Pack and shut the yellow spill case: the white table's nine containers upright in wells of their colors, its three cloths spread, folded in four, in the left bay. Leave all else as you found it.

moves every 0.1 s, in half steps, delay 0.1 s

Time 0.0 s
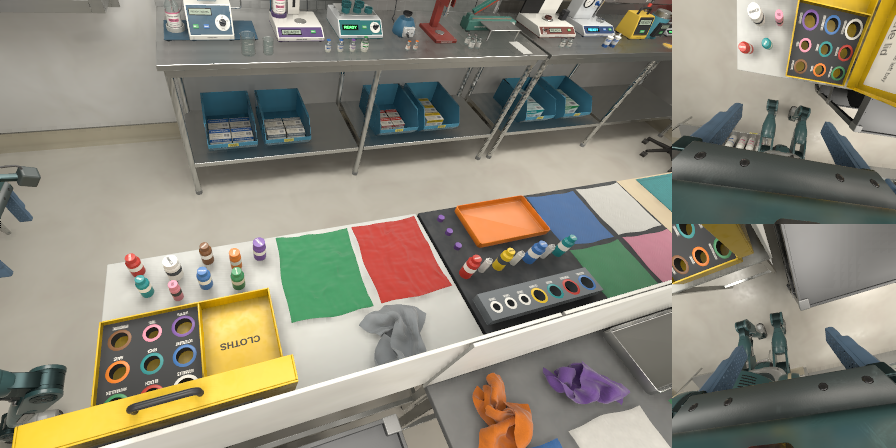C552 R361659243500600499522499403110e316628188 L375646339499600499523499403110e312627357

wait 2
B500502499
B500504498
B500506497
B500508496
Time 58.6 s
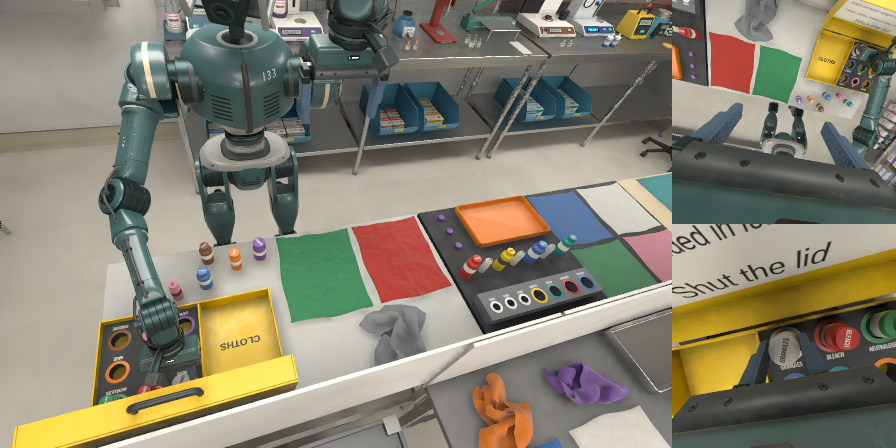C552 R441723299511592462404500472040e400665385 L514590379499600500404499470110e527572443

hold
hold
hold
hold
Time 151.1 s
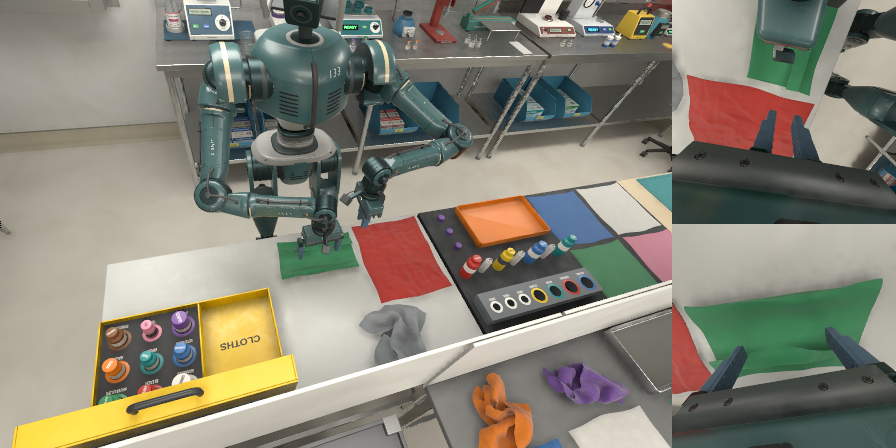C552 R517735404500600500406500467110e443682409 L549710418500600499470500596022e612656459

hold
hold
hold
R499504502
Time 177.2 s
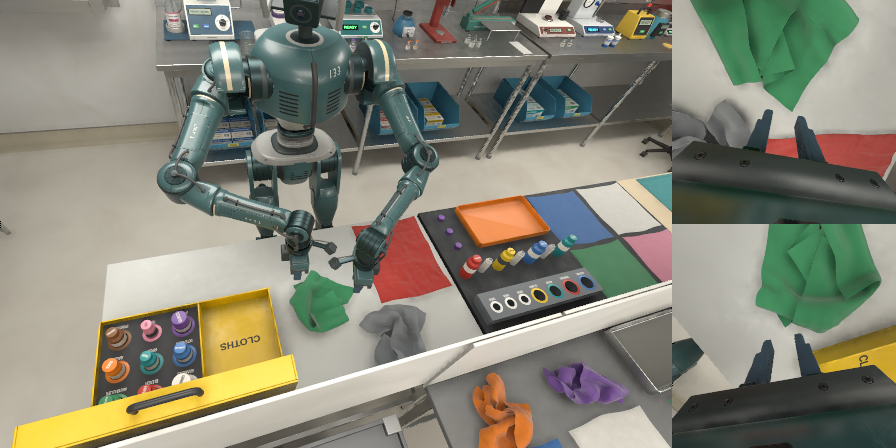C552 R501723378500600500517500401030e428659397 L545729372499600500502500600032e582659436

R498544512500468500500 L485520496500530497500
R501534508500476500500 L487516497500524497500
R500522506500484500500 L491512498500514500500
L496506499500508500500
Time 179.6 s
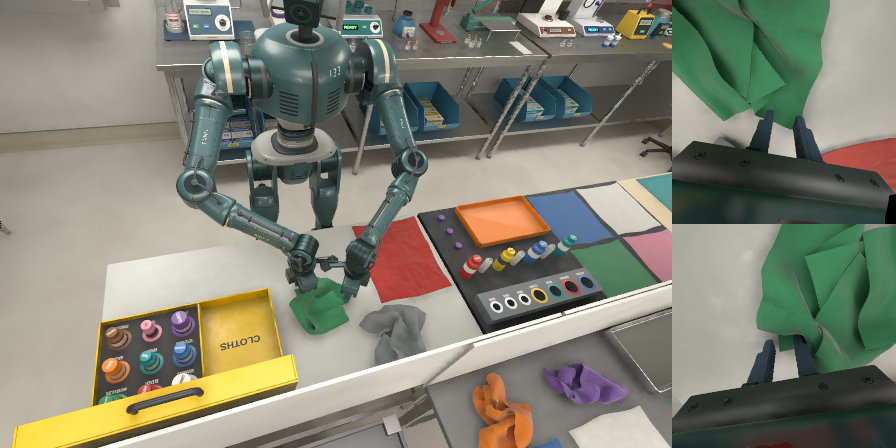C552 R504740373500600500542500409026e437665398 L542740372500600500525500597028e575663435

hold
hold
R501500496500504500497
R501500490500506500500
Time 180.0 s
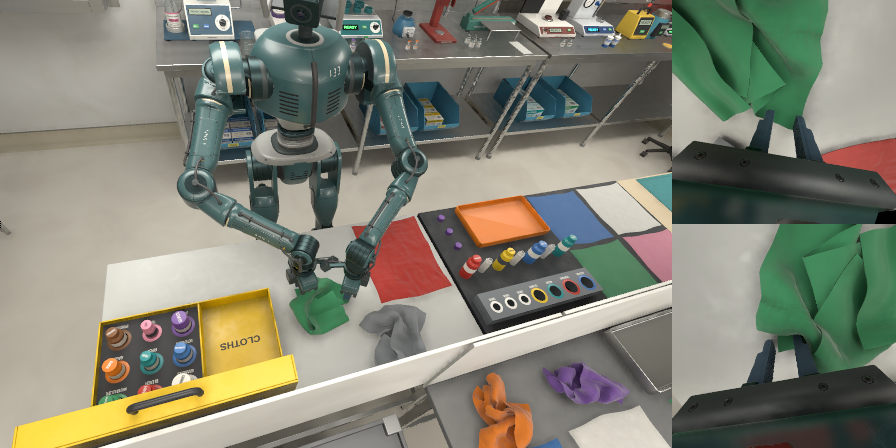C552 R505740373500600500542500409026e437665398 L542740372500600500525500597028e575663435

R503500484500510500500
R504500480500512500500
R503500484500512500500
R502500488500508500500
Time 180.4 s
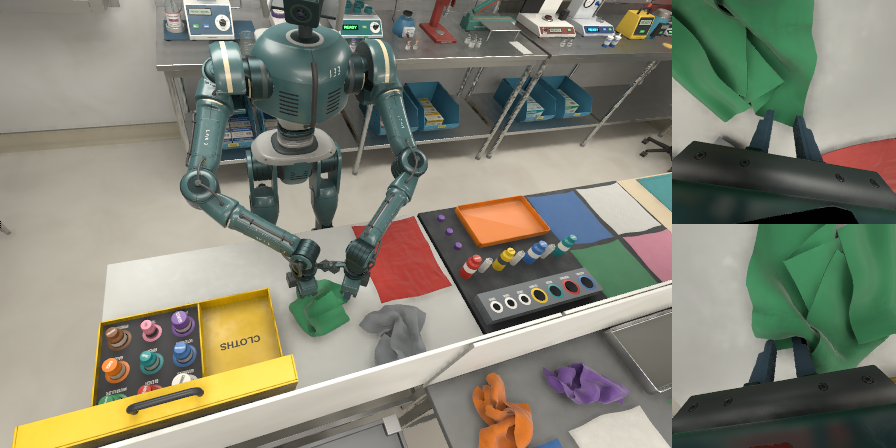C552 R505740369500600500535500406023e439665398 L542740372500600500525500597028e575663435

hold
hold
hold
hold
R500502497499500502503 L493502505502500501497
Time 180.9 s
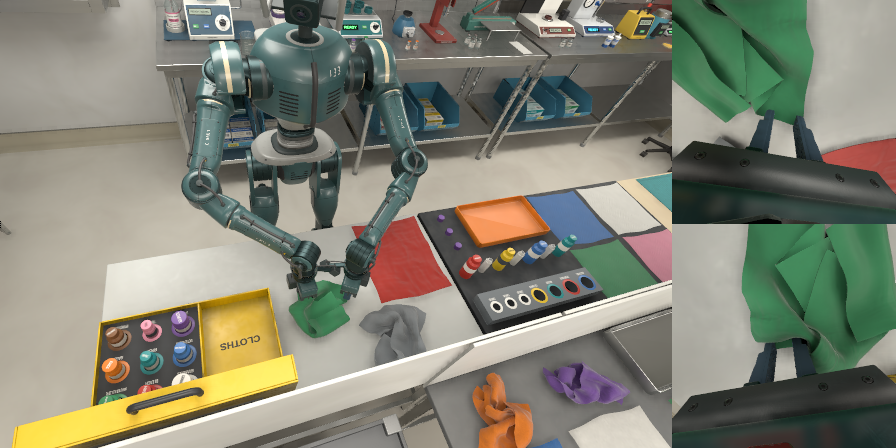C552 R506740368500600500533500405023e440665398 L542740372500600500525500597028e575663435

R501502496 L487506510
hold
L496502505
L499500502
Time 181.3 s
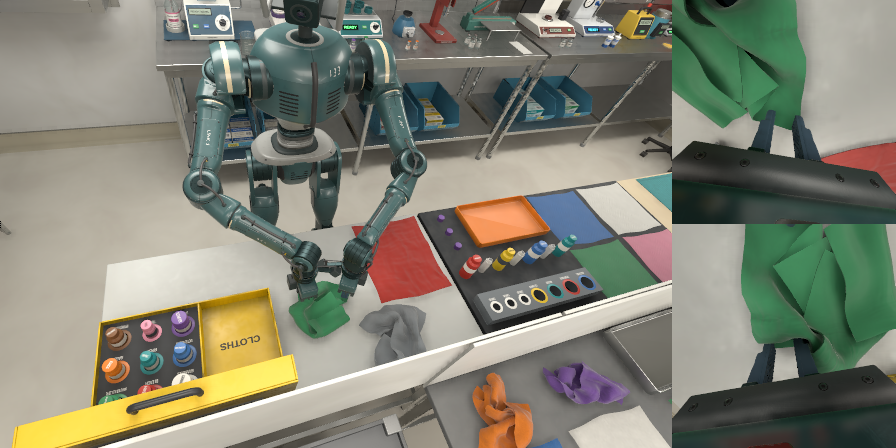C552 R506741367500600499533500405026e441665398 L540741373499600500525500597025e575664436

hold
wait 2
R500502500 L500502500
R500504500 L500504500
R500508500 L500506500
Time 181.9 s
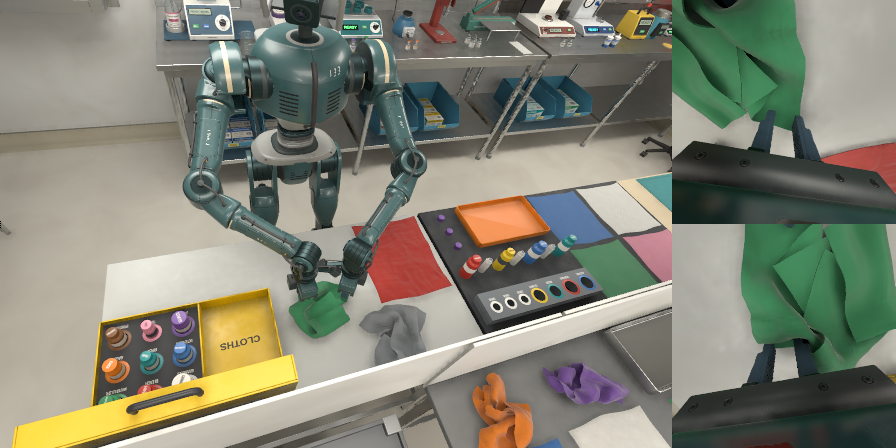C552 R506741367500600499533500405026e441665398 L540741373499600500525500597025e575664436

R500508500 L500506500
R500508500 L500506500
R500508500 L500506500
L500508500
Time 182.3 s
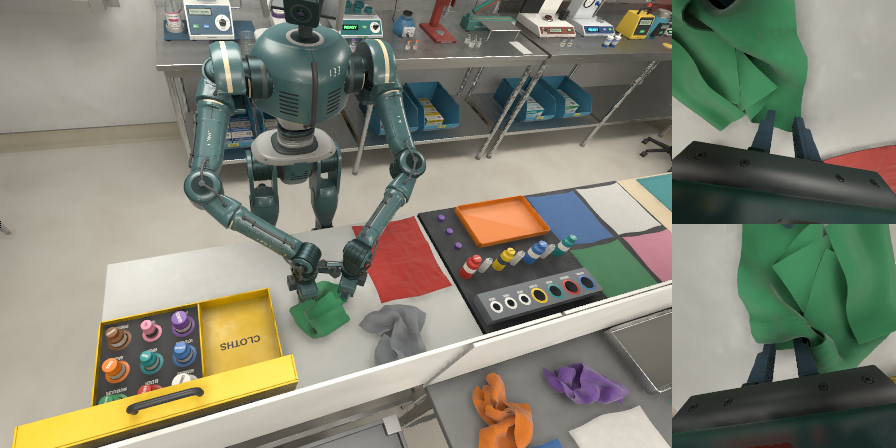C552 R506742367500600499533499405026e441665398 L540742373499600500526500597025e575664436

L500508500
L500508500
R499508502503500500500
hold
hold
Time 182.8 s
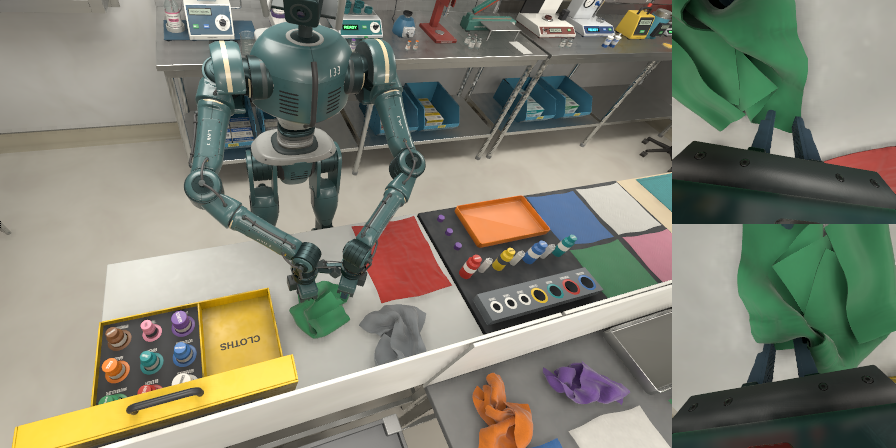C552 R506742367500600499533499405026e441665398 L540742373500600500526500597025e574665436

R499508502502500501492 L500508500501500498494
hold
R499506502 L502506501502500501490
L502506501502500501500
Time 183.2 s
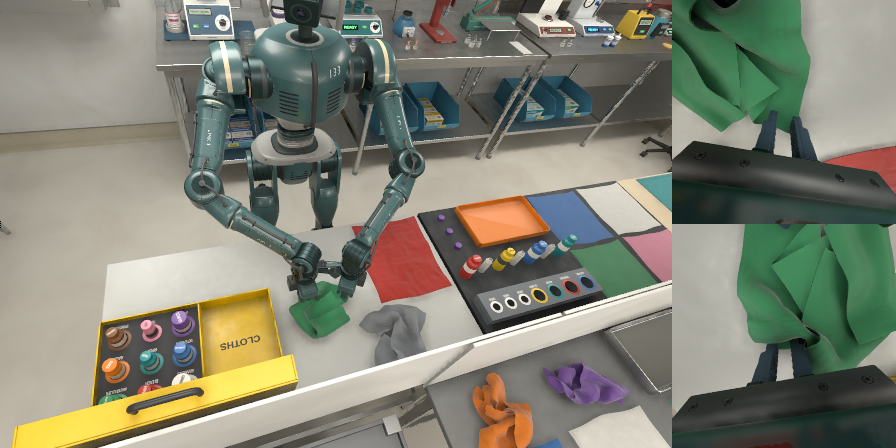C552 R506742367500600499532499405018e441665398 L540742373500600500526500597019e574665436

R499508502503500500496 L502506501503500500504
L502508501501500498500
hold
L502506501
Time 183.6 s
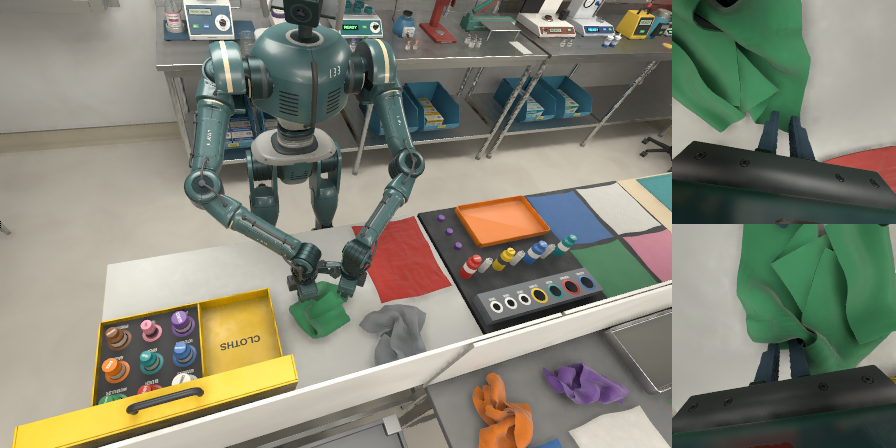C552 R506742367500600499533499405014e441665398 L540742373500600500526500597015e574665436

R499508504502500501495 L502506501502500501494
hold
L502508501
hold
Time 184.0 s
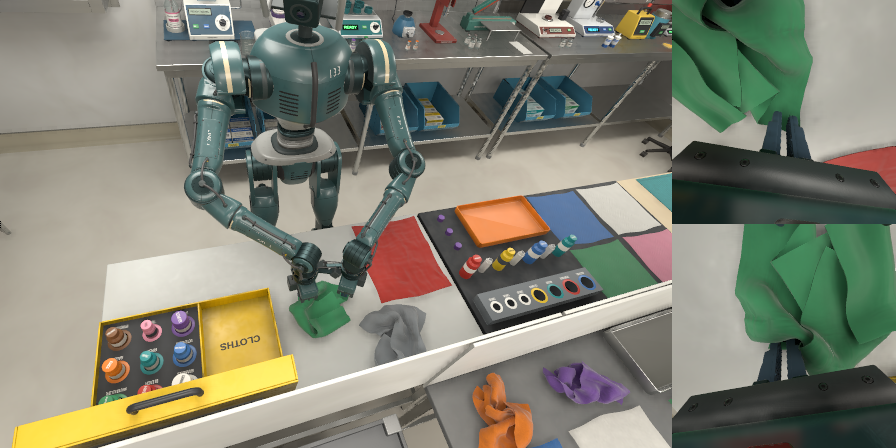C552 R506742367500600499533499405009e441665398 L540742373499600500526500597009e574665436

R499508502503500500497 L502506501501500498497
hold
R497508503503500500505 L500508503501500498505
hold
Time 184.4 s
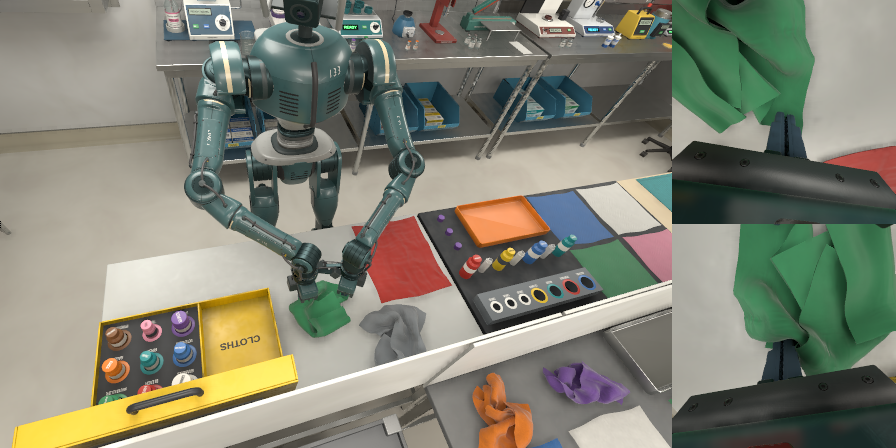C552 R506742367500600499533499405002e441665398 L540742373500600500526500597004e574665436

R499508502502500501495 L502508501502500501495
hold
hold
hold
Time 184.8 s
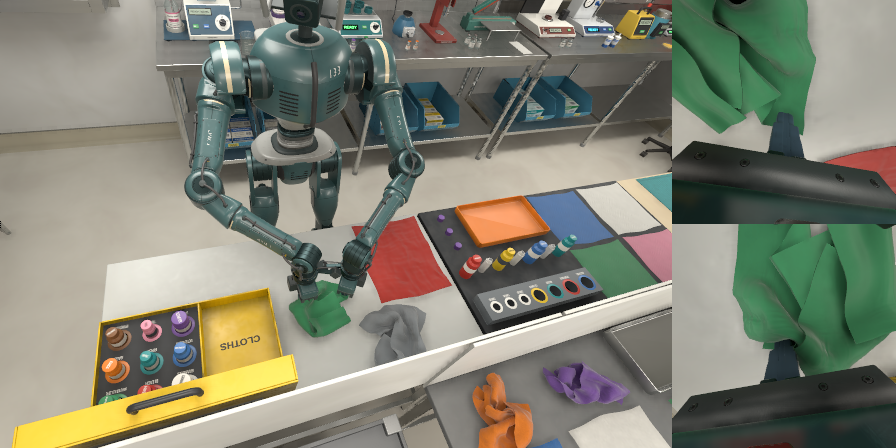C552 R506742367500600499533499405000e442665398 L540742373499600500526500597000e574665436

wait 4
R496506505 L502506504
R494506508
R491506511
R488506514 L502506501
R487506515
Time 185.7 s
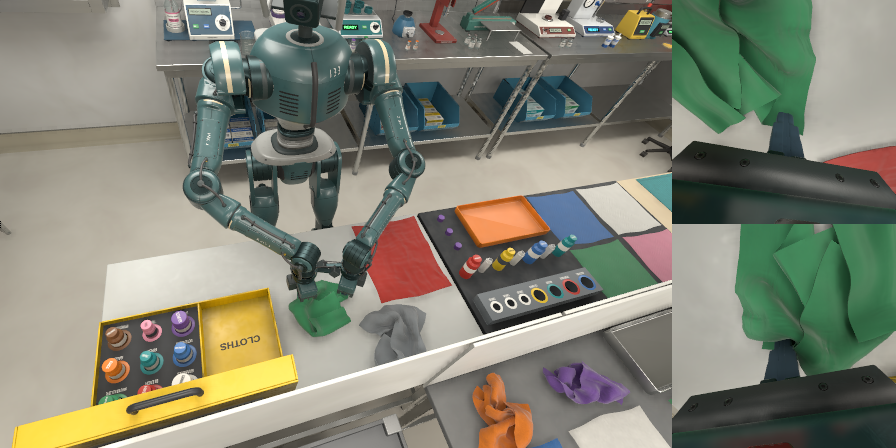C552 R505742368500600499533500405000e440665398 L540742373499600500526500597000e574665436

R484506515
R484506515 L502504501
R484506515
R484506515
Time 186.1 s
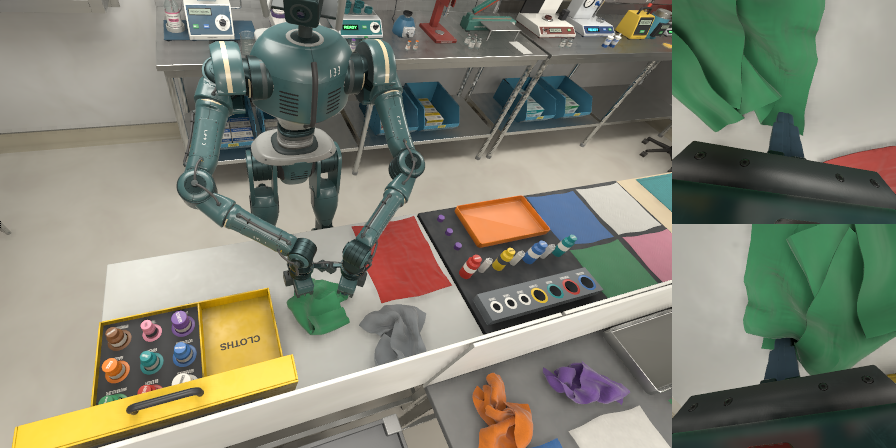C552 R503742371500600500533500405000e436666399 L540742373499600500526500597000e574665436

R484506518 L502506501
R483506517
R486506517
R486506514
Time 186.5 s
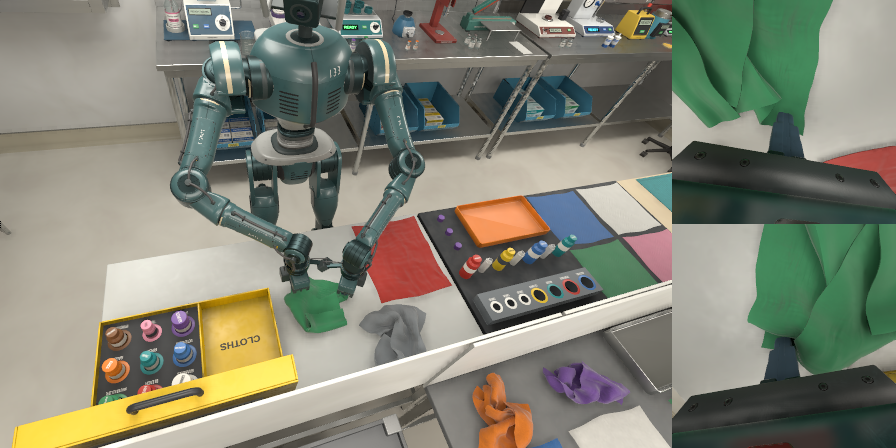C552 R500742374500600499533500405000e433666399 L540742373499600500526500597000e574665436

R488506511 L502504501
R494506508
hold
hold
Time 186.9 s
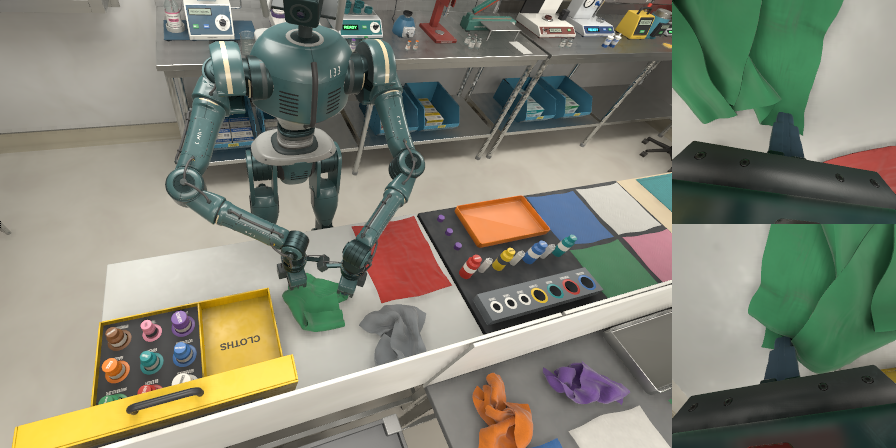C552 R498742376500600500533500405000e430666400 L540742373499600500526500597000e574665436

L500488503500498500500
L499476504500494500500
L500478503500482500500
L499492502501470498540
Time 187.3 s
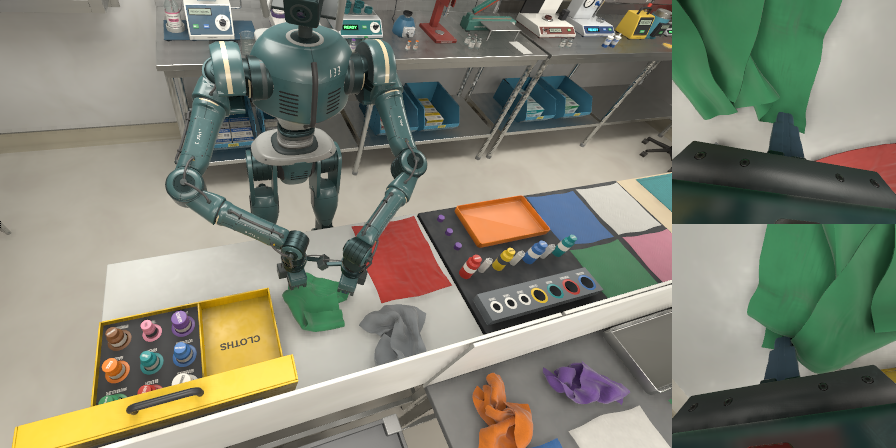C552 R498742376500600500533500405000e430666400 L539740374499600500524500597000e576664436

L497498503500466497540
L496498505498466499540
R497506503500500500500 L499498504500464500535
L499500504500464500500
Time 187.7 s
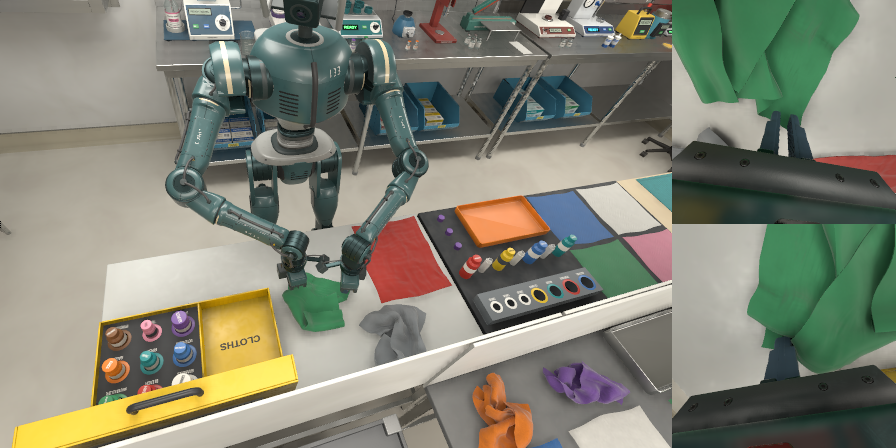C552 R498742376500600500533500405000e430666400 L539738374500600500501500600017e577664436

L498500506500466500500
L498498506500466500500
L499498504500464500500
L497498503498464499500
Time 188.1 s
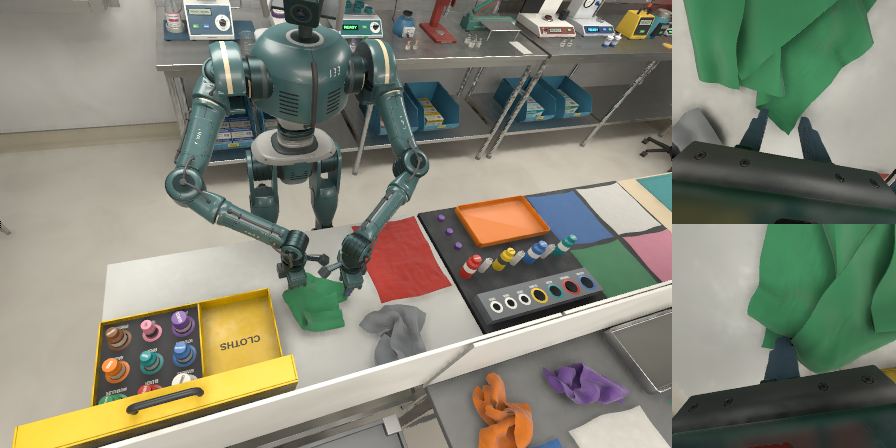C552 R498742376500600499533499405000e430666400 L539738376500600500474500597043e577665437

L497498503498466499500e503498500
L497500503500466500500
L497500503500464500500
L498500506501464498500
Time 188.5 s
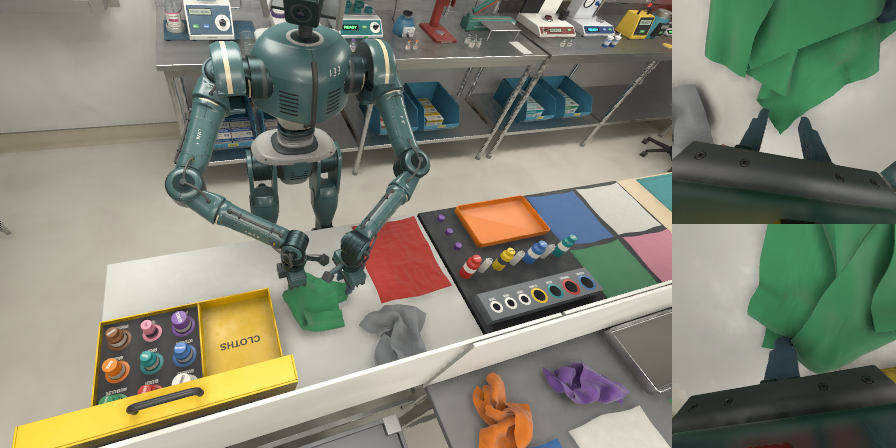C552 R498742376500600499533499405000e430666400 L538738376500600500450500586043e578665438

L499500504500466500500
L497500503500466500500
L497500503497466500500
L495500503496466502500
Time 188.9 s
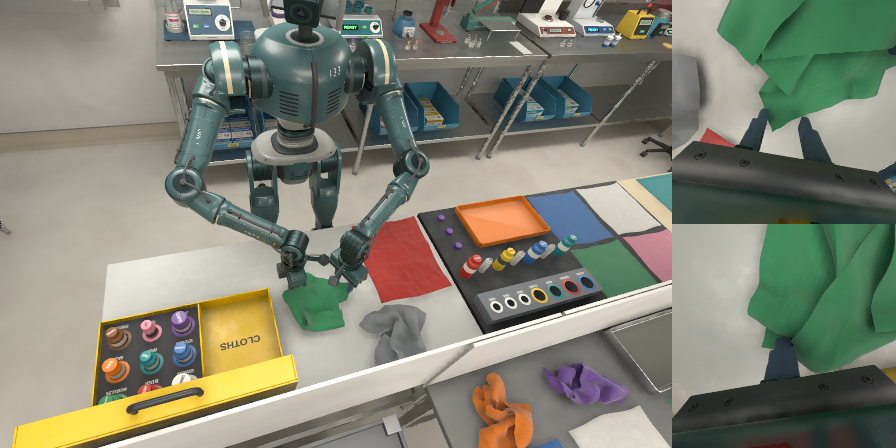C552 R498742376500600499533499405000e430666400 L538738377500600500429500570043e578667438

L496502502496464502500
L496504502496464502500
L494504500496466502500e505504504
L496504499496466502500
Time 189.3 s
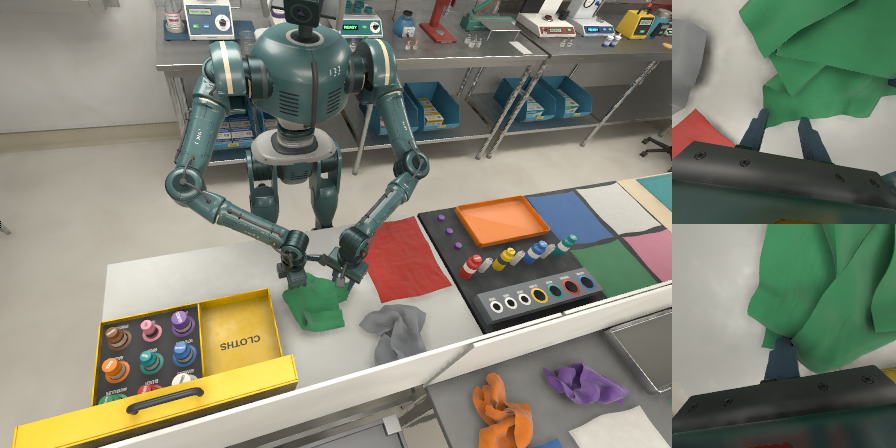C552 R498742376500600499533499405000e430666400 L537738378499600497413501549043e579669440

L497504497496466502500
L497504500496466502500
L497502500496474502500
L500502500497484500500
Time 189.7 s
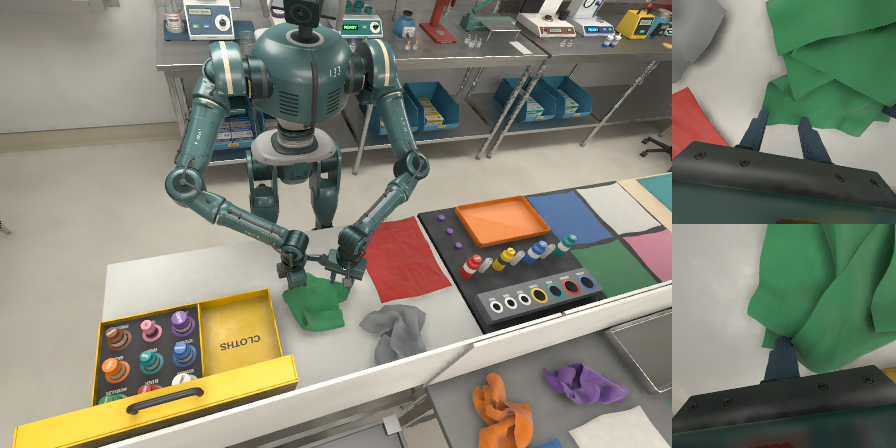C552 R498742376500600499533499405000e430666400 L536738378499600494403501525043e580670441

L500502500497492500500
hold
hold
hold
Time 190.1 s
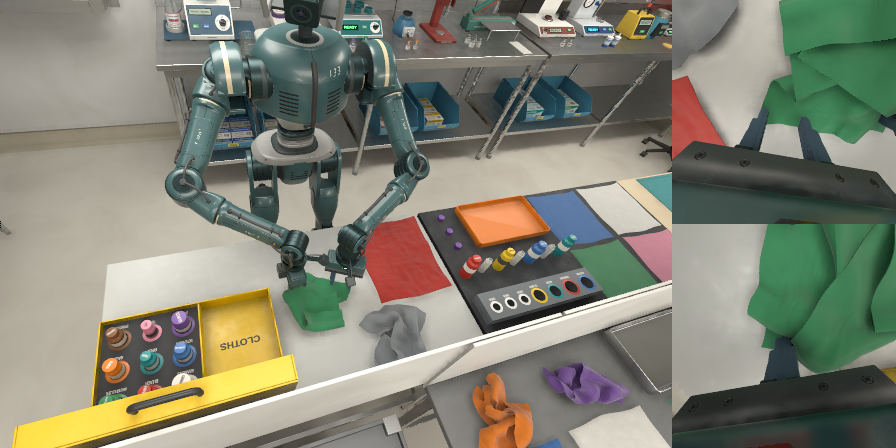C552 R498742376500600499533499405000e430666400 L536739378499600492401500517043e580671442

L501508498
L503514497502500501500
hold
hold
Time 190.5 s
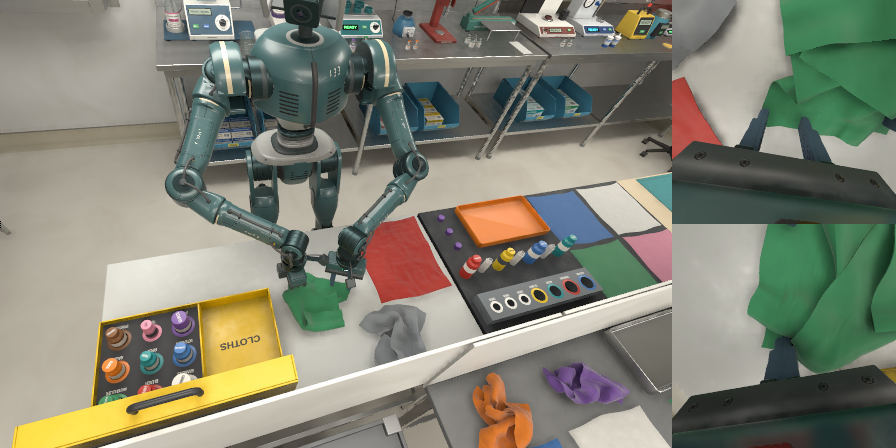C552 R498742376500600499533499405000e430666400 L536741378499600492401500517043e580671442

hold
L501502498
L501504498
L498506499
L498508499
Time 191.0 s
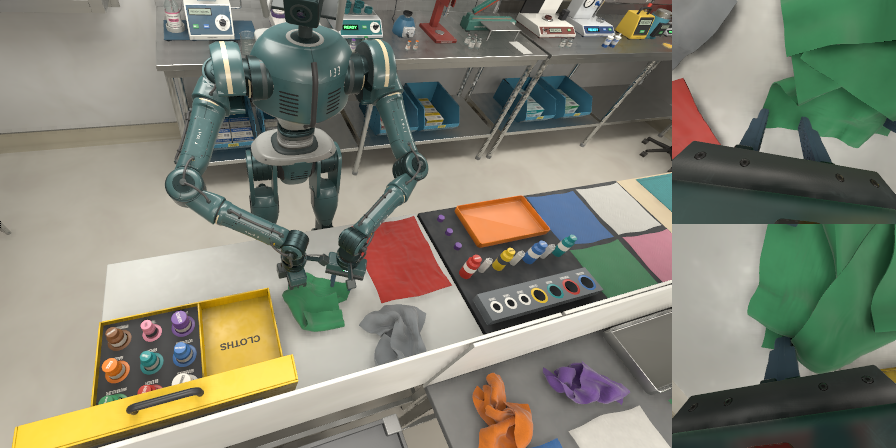C552 R498742376500600499533499405000e430666400 L536741377498600492401500517043e580671442

L500508500
L500508500
L500506500
L500508500
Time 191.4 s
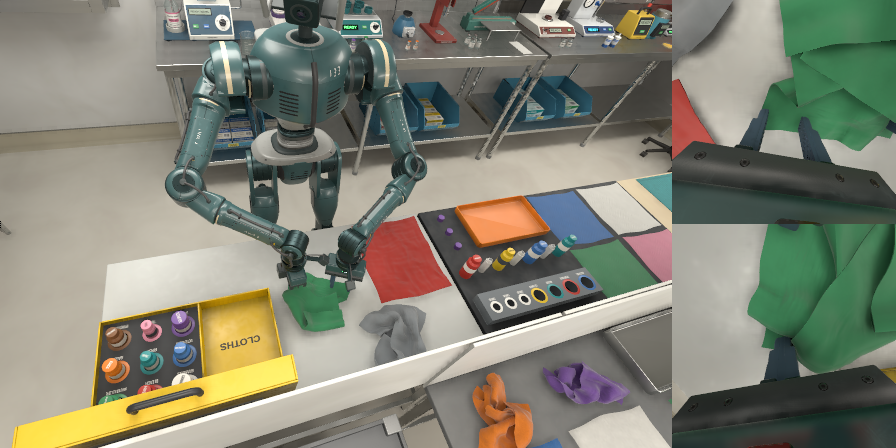C552 R498742377500600499533499405000e430666400 L536742377498600492401500517043e579672442

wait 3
L500506500
hold
hold
L500506500501500498491
hold
L500508500500500500500
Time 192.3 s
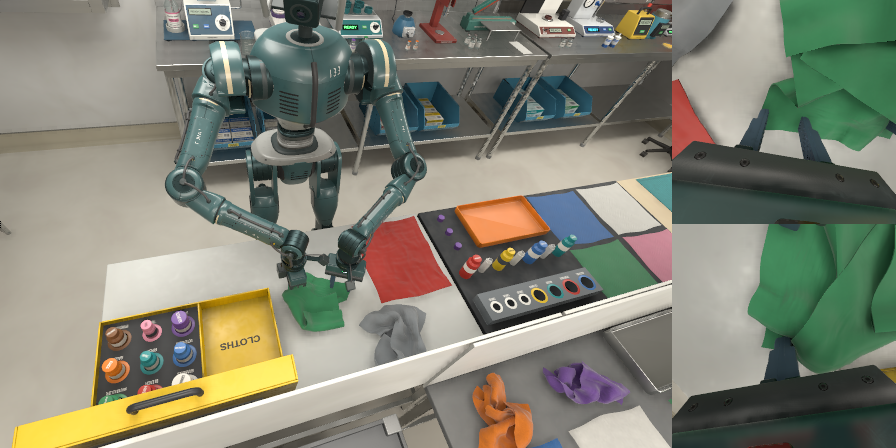C552 R498742377500600499533499405000e430666400 L536742377499600493401500517040e578672441

L503506500500500500503
L503506500500500500497
hold
L502508501
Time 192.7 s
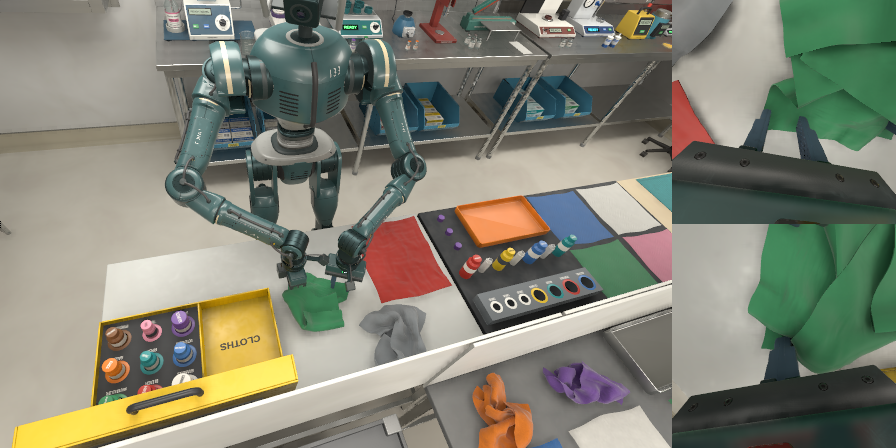C552 R498742377500600499533499405000e430666400 L536742377498600493402500517033e578672441

hold
L502506501501500498493
hold
L500508500500500500500
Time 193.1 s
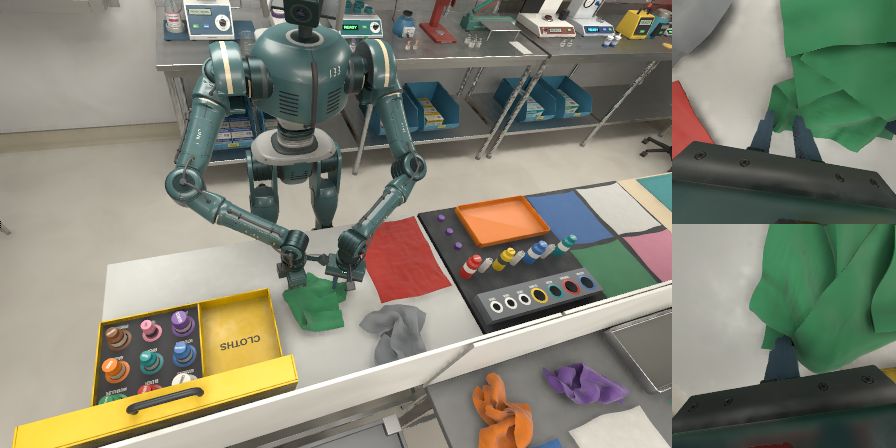C552 R498742377500600499533499405000e430666400 L536742377498600492402500517027e578672441

hold
L502508501500500500496
hold
L502506501
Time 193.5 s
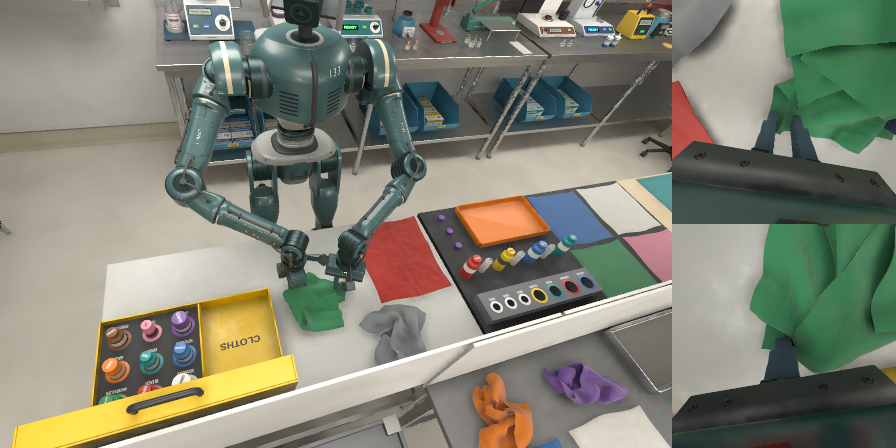C552 R498742377500600499533499405000e430666400 L536742377498600492402500518020e578672441

hold
L502508501500500500493
hold
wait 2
L500508503501500498496
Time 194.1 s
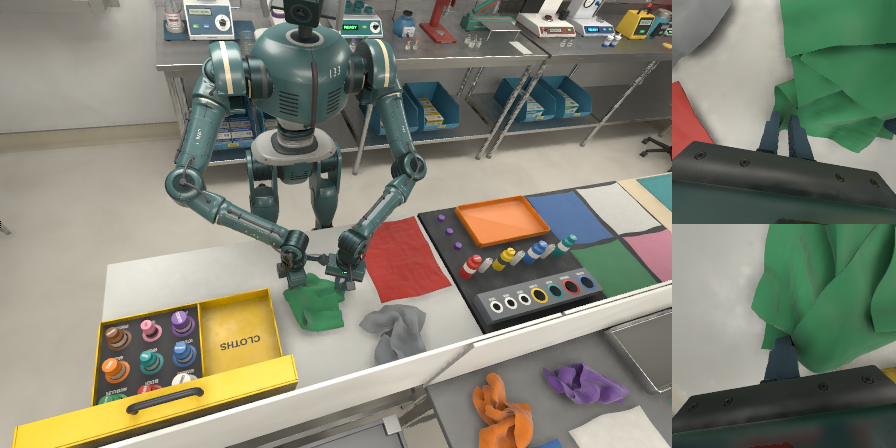C552 R498742377500600499533499405000e430666400 L536742377498600492402499518013e579672442

hold
hold
L502506501
L502506501500500500497
